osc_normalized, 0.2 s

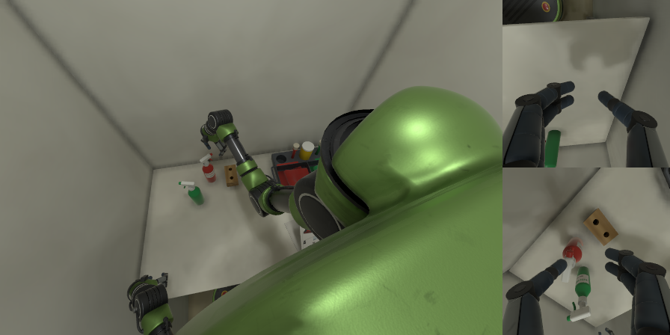R 641 -253 1061, -1 0 -100, -91 -42 1, 56, tips 0 -37 145, 12 35 147, -12 35 147. L 348 253 892, 30 -11 -95, 58 81 10, 34, tips 0 26 146, 12 -25 146, -12 -25 147. Base. Head -38 57. Camera 87 -44 1781, 42 -33 -84, -62 -78 0

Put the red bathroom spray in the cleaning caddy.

[0.103, 0.210, -0.023, 0.003, 0.000, 0.083, 0.11, 0.000, 0.000, 0.000, 0.000, 0.000, 0.000, 0.000, 0.000, 0.000, 0.000, 0.002, -0.001, 0.000, 0.000, 0.000, 0.46, 0.000, 0.000, 0.000, 0.000, 0.000, 0.000, 0.000, 0.000, 0.000, 0.000, 0.000, 0.000, 0.000, 0.000]
